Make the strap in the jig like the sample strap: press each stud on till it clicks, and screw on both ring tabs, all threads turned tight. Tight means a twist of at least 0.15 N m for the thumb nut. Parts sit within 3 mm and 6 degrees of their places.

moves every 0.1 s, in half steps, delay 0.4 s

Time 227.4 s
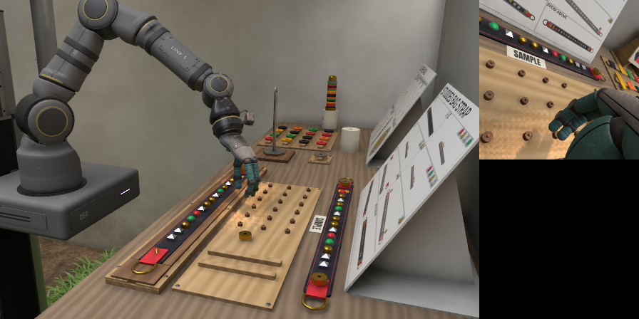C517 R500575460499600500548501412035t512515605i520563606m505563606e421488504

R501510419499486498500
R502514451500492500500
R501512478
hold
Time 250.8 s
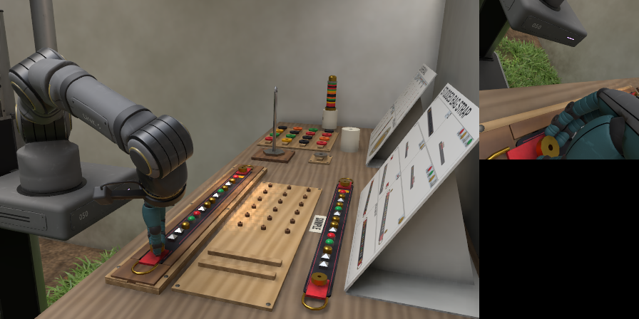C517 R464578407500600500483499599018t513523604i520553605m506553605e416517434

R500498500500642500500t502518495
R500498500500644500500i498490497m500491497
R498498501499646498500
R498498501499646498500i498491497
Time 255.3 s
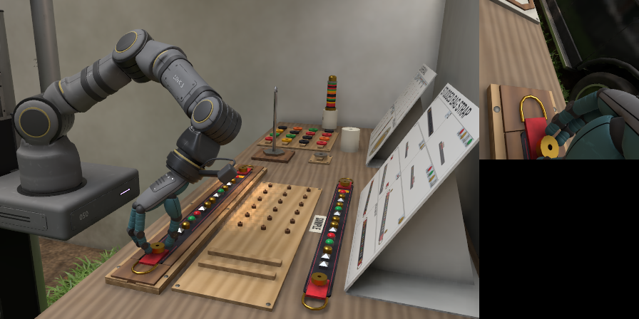C517 R464577407501600501412501453023t513521604i521556605m505556606e444507484

R500502500500382500500
R498500501499400498500
R500500500499416498500
R500498500499426498500
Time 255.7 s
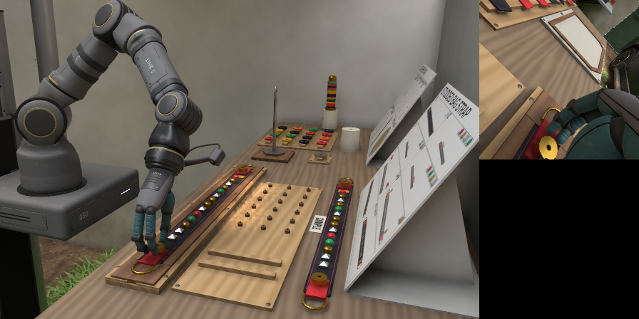C517 R464577407500600501472500404026t513520604i521558605m506559605e431492490

R499496498499436498500e435484438
R499494496499444498500
R499496498502448499500
R501496497502450499500e452502449
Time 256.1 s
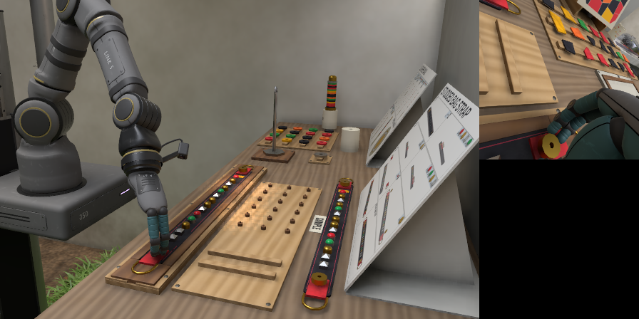C517 R464578408499600501535501406026t513520604i520559605m506559605e416483482

R501496497502444499500
R502498499502430499500e460512446
R503498497501416497500
R504496499501400497500
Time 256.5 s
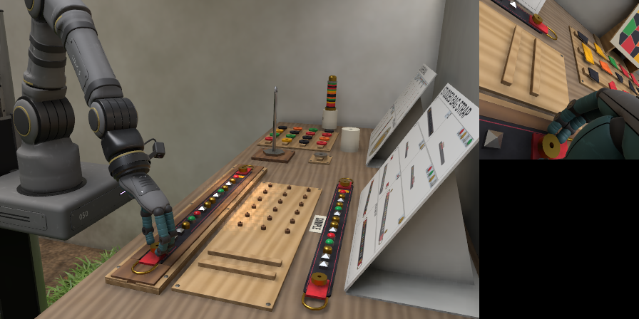C517 R464578408499600500566501425026t513520604i520559605m506559605e405481472

R504496499501384496500
R501498497501372497500
R501500497501366497500
R499502496502364499500
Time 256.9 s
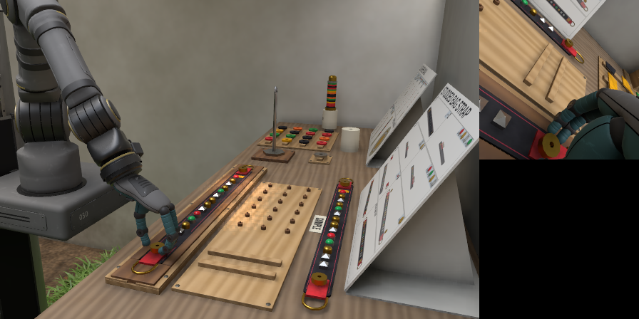C517 R464578408498600500589502455026t513520604i520559605m506559605e398483463

R497504499503364501500
R497504499501364502500
R497504499501364502500
R500504500499364503500
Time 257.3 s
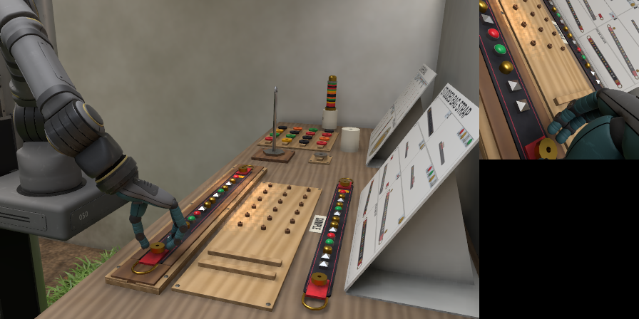C517 R464577407500600499597500524026t513520604i520559605m506559605e395490449

R500504500499364503500
R501504502499384503500
R501504502501426504500
hold
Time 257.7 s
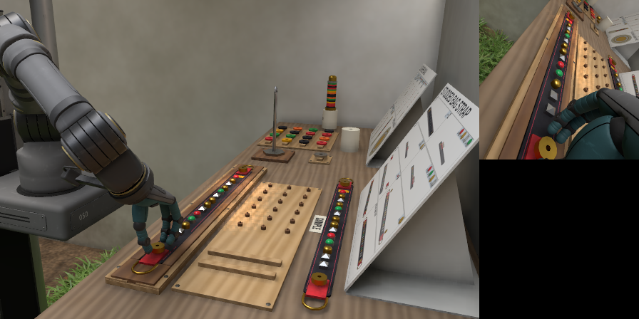C517 R464577407501600500550499586026t513520604i520559605m506559605e402504436

hold
R500500500
R498500501498500501500
hold
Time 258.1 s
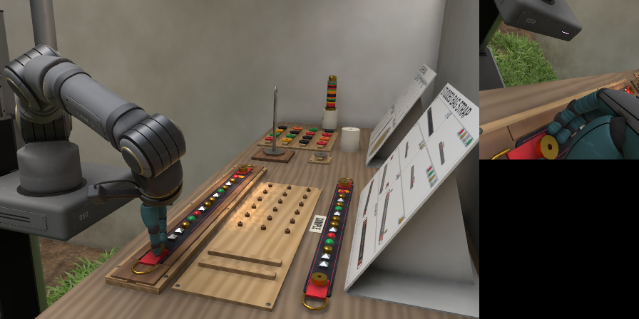C517 R464577407501600501484500599026t513520604i520559605m506559605e415516434

hold
hold
R502498499500502500500t500504500i500497500m500495500
hold
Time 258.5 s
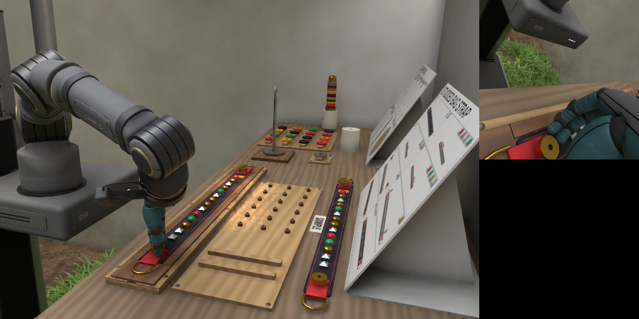C517 R464578407500600501480499598026t513520604i520559605m506559605e416517434

R502500499500504500500t500504500i500496500m500495500
R502500499500506500500t500504500i500496500m500495500
R500500500500518500500t500499500m500495500
R500500500500536500500t500501500i500501500m500499499
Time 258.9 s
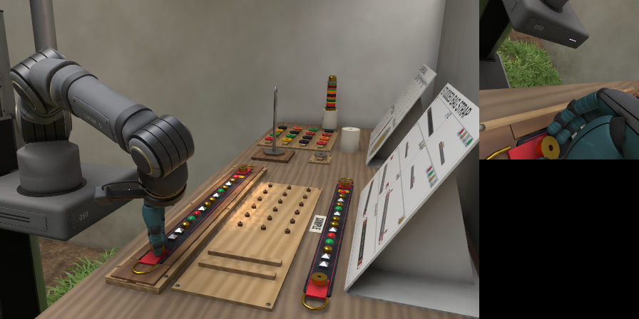C517 R464578407500600500481500598023t513522604i520557605m506557605e416517434

R499500498500572500500t501508498i500498499m500496498
R499500498500608500500t502516496i499495499m499494497
R499498498500632500500t502519494i499492498m499491496
R498498501500642500500
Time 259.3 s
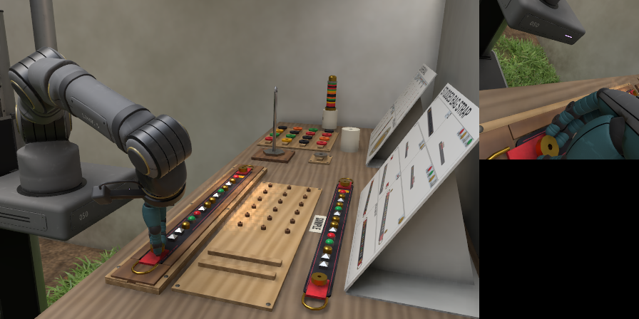C517 R464578407500600500487500599019t513522604i520555605m506553606e415516434

R498498501500644500500t503517494i499490497m500491497
R498498501502646499500
R499498503502646499500i498491497
R499498503500646500500t504518494
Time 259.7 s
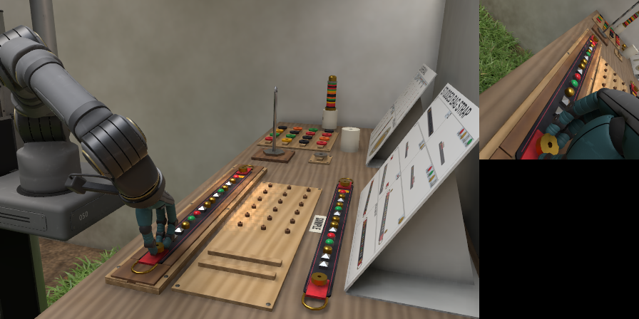C517 R464578407500600500546500589015t512526604i520555605m505552605e406508435

R499500503500644500500
R499500503498640501500
R499500503500614500500
R499498503497586499500
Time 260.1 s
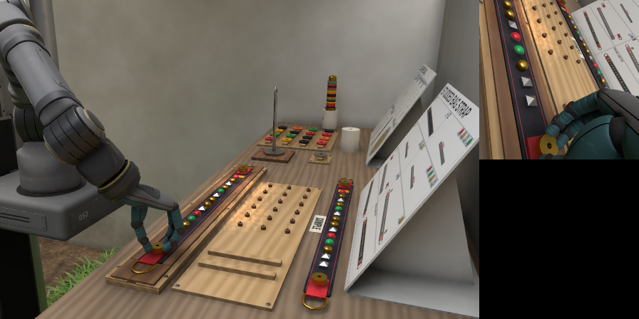C517 R464578407500600501597500524014t511525604i520553605m505551605e396493446

R501500502499564498500
R501500504500554500500
R501500504500552500500
R503500503500552500500e549500555
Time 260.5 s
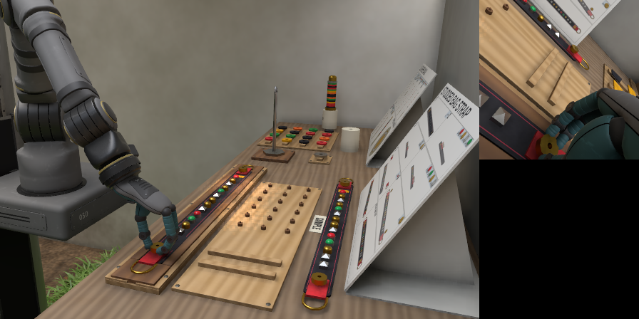C517 R464578407499600501587501451014t511525604i520553605m505551605e398483462

R503500503498554501500
R503500503498556501500e554508557
R503498503498556501500
R503500501498556501500t505518494
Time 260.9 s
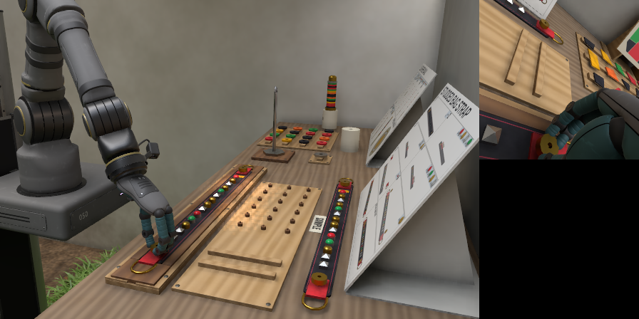C517 R464578407500600501566501425014t512525604i520554605m505551605e405482470

R504500501499570503500
R504500501499596503500
R504498501499622503500e599566558
R504498501498638501500
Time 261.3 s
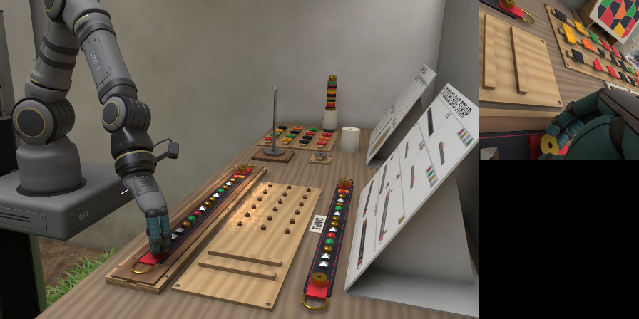C517 R464578407500600501539501408014t511526604i520554605m505552605e413483479

R506498500498644501500
R504500499498644501500
R504502499499644503500
R504502499501644502500
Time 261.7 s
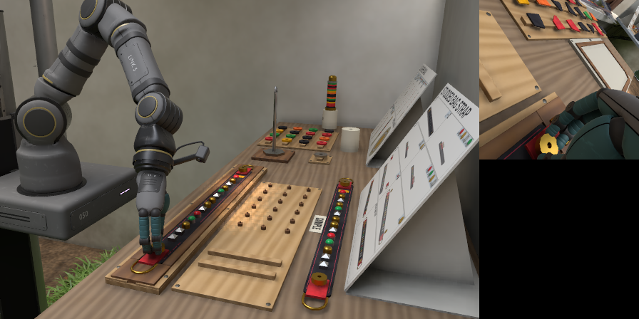C517 R464578408500600501483501402014t513525604i520554605m505551605e427489489

R504502499501644502500
R504502499500644500500
R501502497503622501500
R499502498503578501500
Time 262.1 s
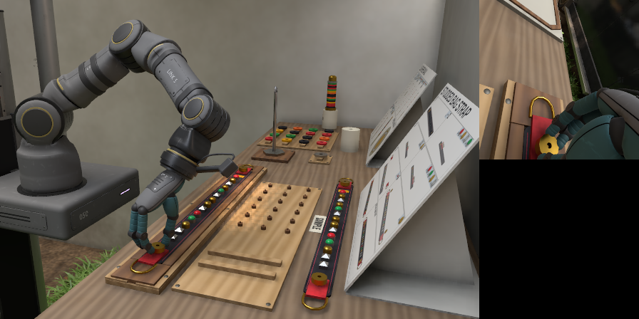C517 R464578408501600500415500448015t512525604i520554605m505551605e442504487

hold
R499500498
hold
hold
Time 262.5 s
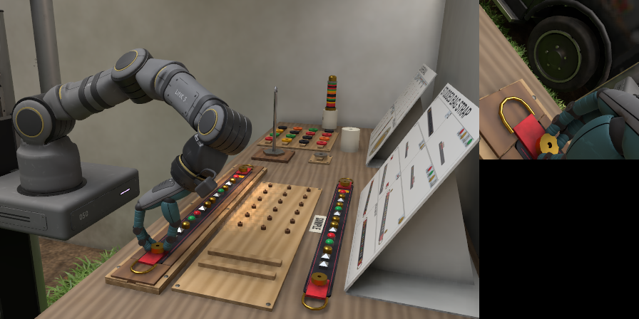C517 R464578408500600500403500524014t513525604i520554605m505551605e447518470

R499498498500498500500t503510497i499495499m500496498
R499498498500488500500t500501500i500499500m500499500
R499496498500452500500t500499500i500501500m500501500
R499494498500410500500t500499500i500501500m500501500
R499494498500380500500t500498500i500502500m500502500
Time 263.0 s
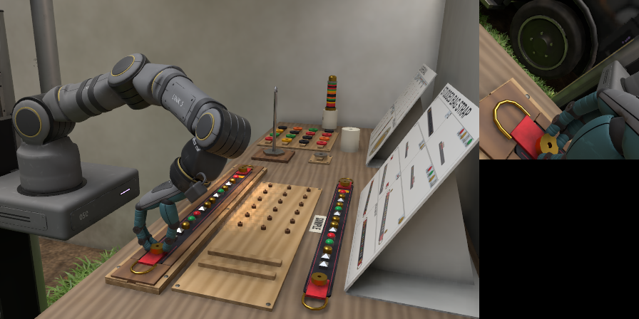C517 R464578408500600500405500532014t513525604i520554605m505551605e446520465

R500494500500366500500t500498500i500502500m500502500
R500496500500364500500t500497500i500503500m500502499
R501498502498362501500i500501500m500502499
R500498500498362501500i500499500
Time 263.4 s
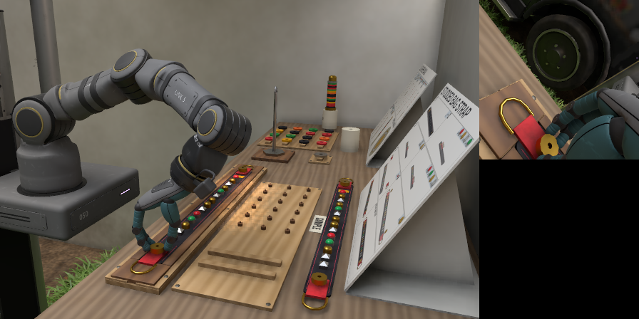C517 R464578408500600500400500510018t512523604i520556605m505553606e447517471

R498500501498362501500i500499500m500503500
R498500501500362500500
R499502503500366500500i500501500
R501500502500382500500
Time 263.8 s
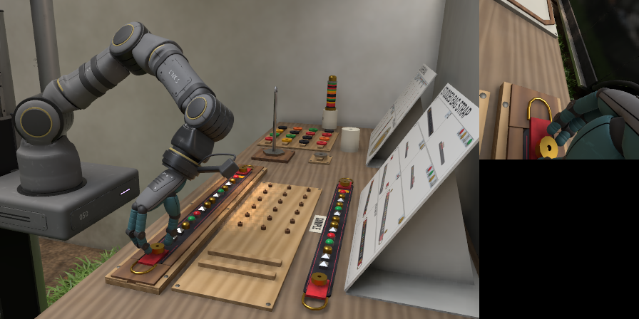C517 R464577407501600501422501437024t512521604i520558605m505556605e441503487

R501500502499400498500
R500500500499414498500
R499498498499424498500
R499496498499434498500e434486439
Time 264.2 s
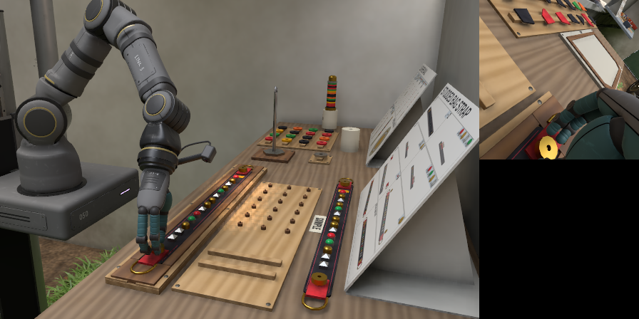C517 R464577407500600501492501400025t512520604i520558605m505559605e426489489

R501494497499442498500
R501496497500448500500
R501496497500448500500
R501496497502442499500e456506448
